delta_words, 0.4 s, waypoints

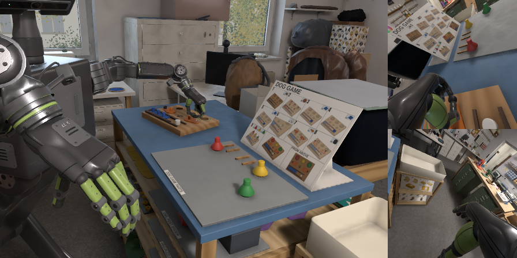R -131 268 366, 0 100 0, 97 0 -25, 96, tips 15 -12 123, 21 106 124, 4 106 125, -13 107 122, -28 104 102. L 24 465 1346, 0 100 -1, -87 1 49, 5, tips 17 -32 106, 18 -60 108, 6 -45 62, -10 -43 56, -22 -42 51. Base. Camera 526, 1 36 93, 100 -4 0

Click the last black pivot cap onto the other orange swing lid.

R right 0 L right 6 down 8 away 17 ccw 3 close 5t502488494i502513492m500501500r500500500l500500500 B500500500
